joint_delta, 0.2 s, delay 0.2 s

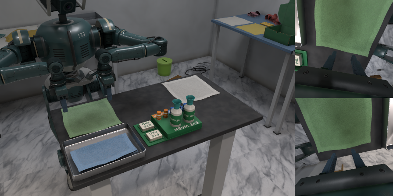R joints 90 40 -88 127 -89 91 -2, 335 -113 898, 0 0 -100, 100 -1 0, 46. L joints 87 37 -86 126 -91 94 -2, 335 102 897, 1 1 -100, -100 2 -1, 46. Torso joints 325. Base. Camera 1397 -206 1575, -76 37 -54, 45 89 -1

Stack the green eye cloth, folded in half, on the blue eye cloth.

R450499460497426466500500 L452501460495428467495500 B500500500
